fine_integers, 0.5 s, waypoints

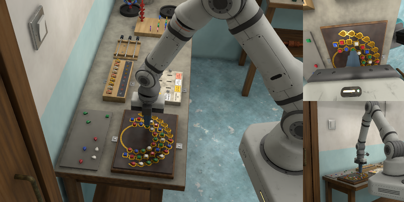R 448 -260 58, 0 0 -100, -96 26 0, 0. Base. Camera 597 565 995, -14 -70 -70, -99 16 3
44752,-26003,5811,-19054,24973,18,0,0,0,0

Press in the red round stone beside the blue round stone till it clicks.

49230,-27858,4705,-19116,24980,92,16,-6,0,0
